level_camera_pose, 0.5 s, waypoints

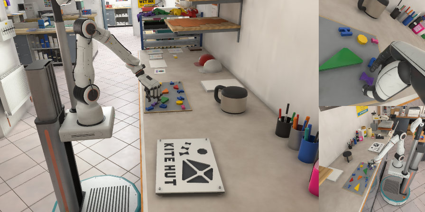R -66 717 1606, 1 100 0, 89 -1 -46, 25, tips 21 34 177, 21 99 178, 9 62 105, -14 57 94, -31 56 84. Base. Camera 764, -2 43 90, 100 4 0
R484679651501600500589499454025t500500500i500500500m500500500r500500500l500500500 B500500500

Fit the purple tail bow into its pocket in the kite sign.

R484684651501600500589499454026t499499500
